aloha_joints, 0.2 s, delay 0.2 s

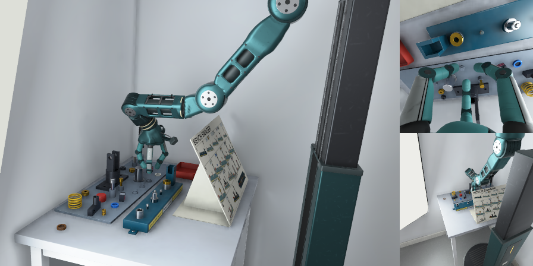R joints 3 28 57 -33 -112 -49, 477 -86 107, 2 -6 -100, 74 67 -3, 34, tips 0 -25 152, 22 13 153, -22 13 152. Torso joints 840. Base. Camera 123 1100 563, 15 -96 -25, -98 -17 8
[0.057, 0.489, 1.003, -0.572, -1.958, -0.863, 0.23, 0.000, -0.025, 0.152, 0.022, 0.013, 0.153, -0.022, 0.013, 0.152, 0.840, 0.000, 0.000, 0.000]

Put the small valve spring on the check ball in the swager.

[0.057, 0.460, 1.066, -0.578, -1.982, -0.881, 0.23, 0.000, -0.025, 0.152, 0.022, 0.013, 0.153, -0.022, 0.013, 0.152, 0.840, 0.046, 0.000, 0.000]
